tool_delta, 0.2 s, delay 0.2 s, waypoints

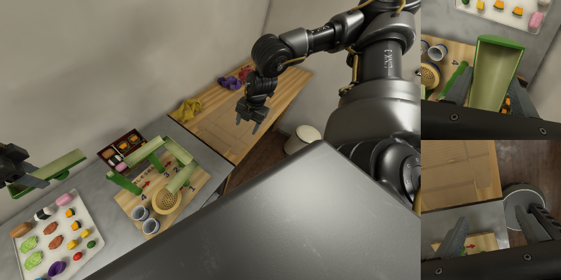R 154 460 390, 0 100 0, 77 0 -63, 70. L -489 388 140, -1 100 0, -77 0 63, 51. Base. Camera 711, 0 82 57, 100 0 0

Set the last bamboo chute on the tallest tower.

R500500500500500499500 L410479476500499505490 B500500500
